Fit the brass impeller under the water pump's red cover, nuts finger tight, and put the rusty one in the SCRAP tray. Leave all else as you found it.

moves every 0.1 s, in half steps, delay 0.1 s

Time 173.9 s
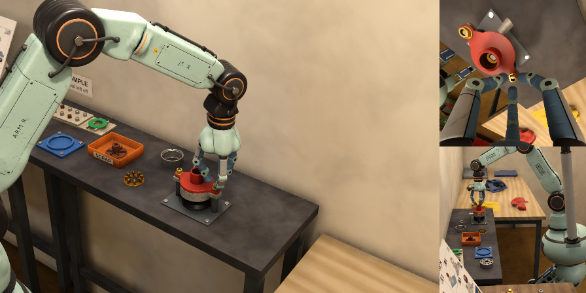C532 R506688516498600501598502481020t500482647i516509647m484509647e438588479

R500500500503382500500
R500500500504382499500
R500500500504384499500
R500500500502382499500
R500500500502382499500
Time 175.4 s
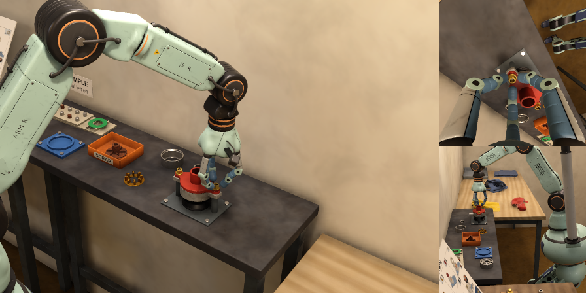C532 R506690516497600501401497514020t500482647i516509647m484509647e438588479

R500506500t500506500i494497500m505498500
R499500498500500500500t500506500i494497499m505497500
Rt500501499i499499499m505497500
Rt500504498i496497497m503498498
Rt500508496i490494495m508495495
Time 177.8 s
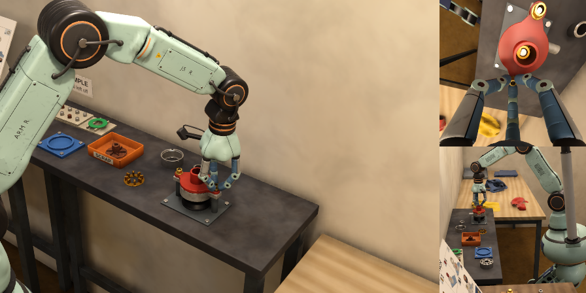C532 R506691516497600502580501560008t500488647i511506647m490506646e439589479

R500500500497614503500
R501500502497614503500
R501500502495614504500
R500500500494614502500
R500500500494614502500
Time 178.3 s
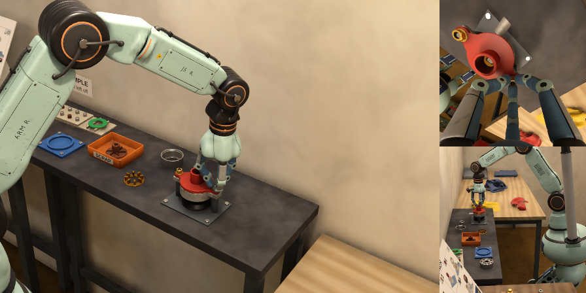C532 R506691516496600503590505457008t500488647i510506647m490506646e439589480

R500500500497616503500
R500500500497614503500
R500500500494614502500
R500500500494612502500
R500500500495614504500
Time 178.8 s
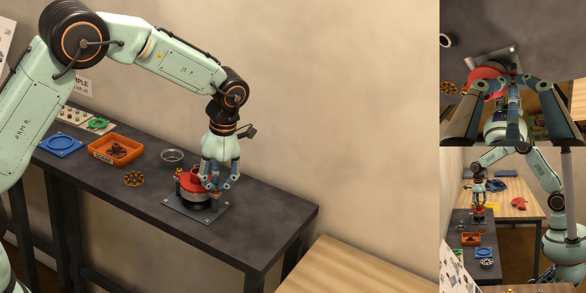C532 R506691516496600503503503400008t500488647i510506647m490506646e439589479

R500500500495606504500t500509495i489494494m509494494
R500500500497566503500t500503498i496498498m503498498
R500500500498522501500t500499500i501501500m499501500
Rt500497500i503502500m498501500
R500500500500500500500t500495500i504502500m496502500
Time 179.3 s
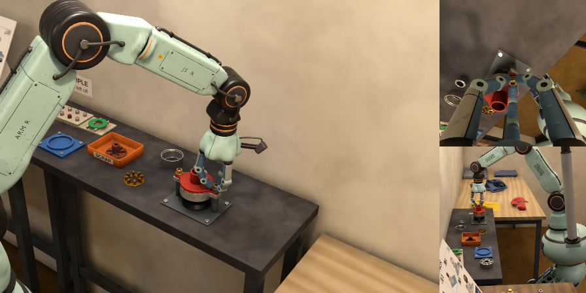C532 R506691516495600503444500417011t500487647i512507647m488507646e440589479

Rt500494500i504503500m495503500
Rt500496500i503502500m497502500
Rt500499500m499501500
R500498500500498500500
R500488500500484500500
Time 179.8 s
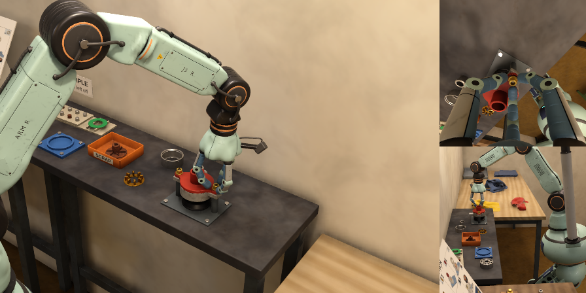C532 R506691516495600503444500417021t500482647i516509647m484509646e440589479

R500480500502462499500
R500484500504428499500
R500494500506400498500
R500500500506386498500
R500502500506382498500
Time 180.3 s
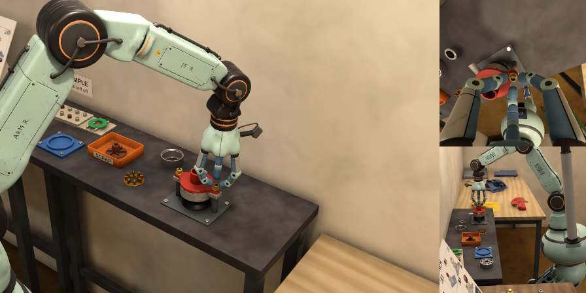C532 R506688516495600503492503400020t500482647i516509647m485509646e439588479

R500502500506380498500
R500500500507382496500
R500500500507384496500
R500500500506382498500
R500500500506382498500
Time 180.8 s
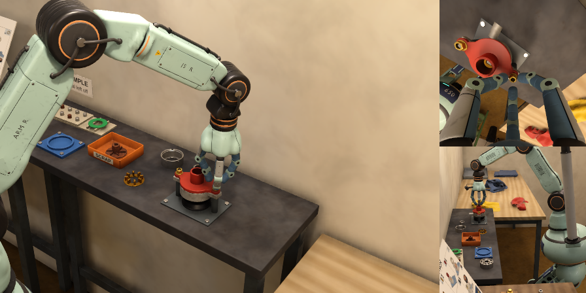C532 R506688516495600503592506460020t500482647i516509647m485509646e439588479

R500500500506384498500
R500500500506382498500
R500500500507384496500
R500500500507382496500
R500500500505382496500
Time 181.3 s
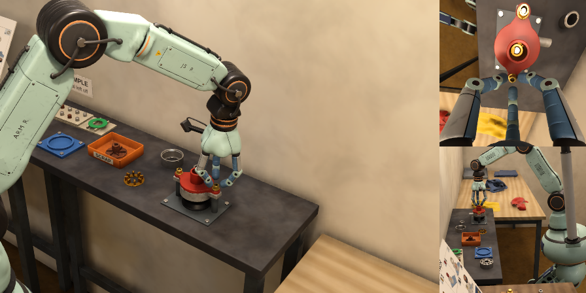C532 R506688516495600504576501565020t500482647i516509647m485509646e439588479

R500500500505384496500
R500500500506384498500
R500500500506384498500
R500500500506382498500
R500500500506382498500
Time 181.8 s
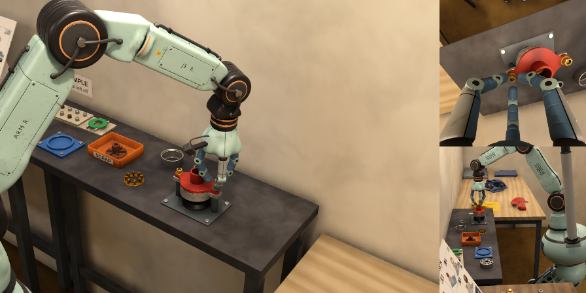C532 R506688516495600503474495597020t500482647i516509647m485509646e439588479

R500500500507384496500
R500500500507384496500
R500502500505390496500
R500512500503418497500
R500520500503446497500t500506500i495497500m504497501
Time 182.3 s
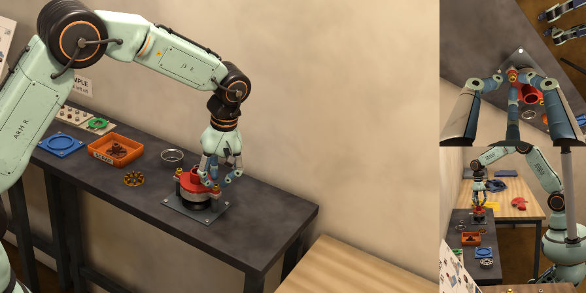C532 R506689516495600503403494524020t500482647i516509647m485509646e439588479

R500516500502474499500
Rt500506500i495497500m504497500
Ri495497499m506497499
Rt500500499i499499499m506497499
Rt500504498i496498498m503498498
Rt500508496i491495495m508495495
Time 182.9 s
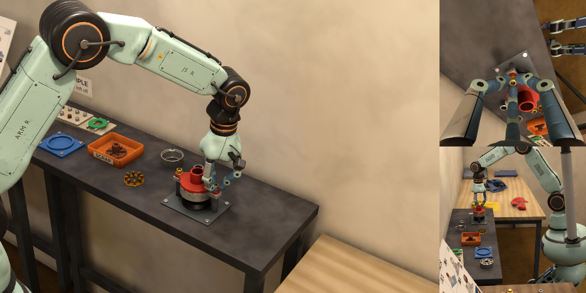C532 R506691516495600503400495507010t500487647i512507647m489506648e440589479

Rt500512494i486492492m512493492
Rt500509496i489494494m509494494
Rt500509496m510494494
Ri489494494
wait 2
R500498500498548501500t500512494i485491491m514491491
R500498500495598504500t500513493i484491490m515491490
R500500500495614504500t500514493i483490489m516490490
R500498500495614504500t500516491i481489487m518489488
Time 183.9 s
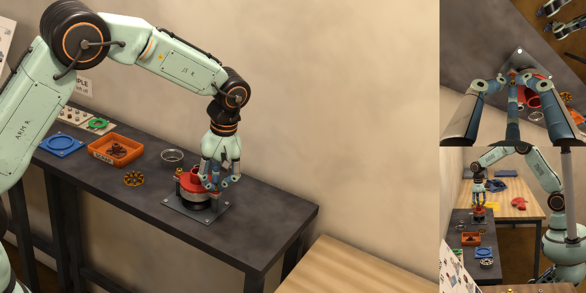C532 R506691516495600503414494551008t500488646i511506647m490506646e440589479

R500498500494616505500
R500498500494614505500
R500498500493614504500t500515492m517489488
R500498500493612504500
R498498501494614505500
